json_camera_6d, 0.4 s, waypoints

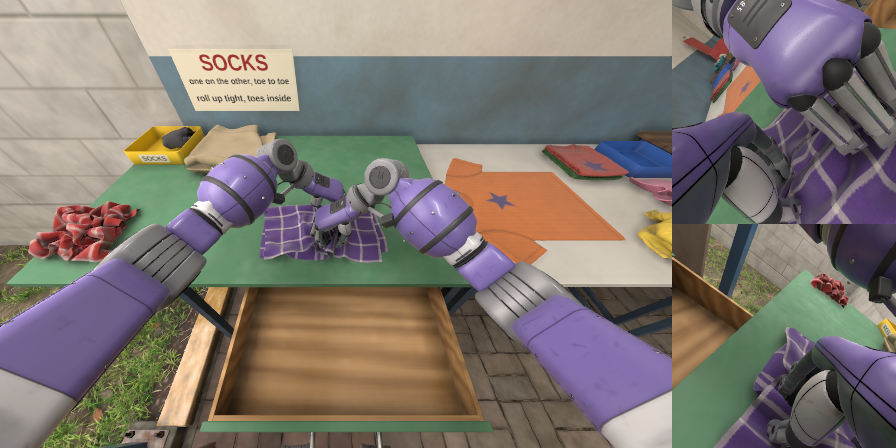R -13 50 562, -4 67 74, -100 -1 -3, 17, tips 15 28 124, 21 60 125, 4 62 125, -13 56 122. L -15 -35 638, 4 49 87, -100 3 3, 21, tips 15 -26 124, 21 -62 125, 4 -62 125, -13 -57 121. Base. Head 0 48. Camera 1286, 0 -67 -74
{"right": {"position": [-0.013, 0.050, 0.562], "rotation": [0.013, 0.742, -0.671, -0.999, -0.014, -0.035], "gripper": 0.017, "thumb": [0.015, 0.028, 0.124], "index": [0.021, 0.060, 0.125], "middle": [0.004, 0.062, 0.125], "ring": [-0.013, 0.056, 0.122]}, "left": {"position": [-0.015, -0.035, 0.638], "rotation": [0.014, 0.869, -0.495, -0.999, 0.032, 0.029], "gripper": 0.021, "thumb": [0.015, -0.026, 0.124], "index": [0.021, -0.062, 0.125], "middle": [0.004, -0.062, 0.125], "ring": [-0.013, -0.057, 0.121]}, "base": [0.000, 0.000, 0.000], "head": [-0.001, 0.837]}

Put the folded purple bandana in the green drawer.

{"right": {"position": [-0.013, 0.046, 0.557], "rotation": [0.013, 0.741, -0.671, -0.999, -0.015, -0.035], "gripper": 0.031, "thumb": [0.015, 0.022, 0.125], "index": [0.021, 0.072, 0.126], "middle": [0.004, 0.072, 0.125], "ring": [-0.012, 0.067, 0.121]}, "left": {"position": [-0.015, -0.040, 0.633], "rotation": [0.013, 0.868, -0.496, -0.999, 0.031, 0.027], "gripper": 0.035, "thumb": [0.015, -0.020, 0.124], "index": [0.021, -0.073, 0.125], "middle": [0.004, -0.074, 0.125], "ring": [-0.013, -0.072, 0.122]}, "base": [0.000, 0.000, 0.000], "head": [-0.001, 0.835]}
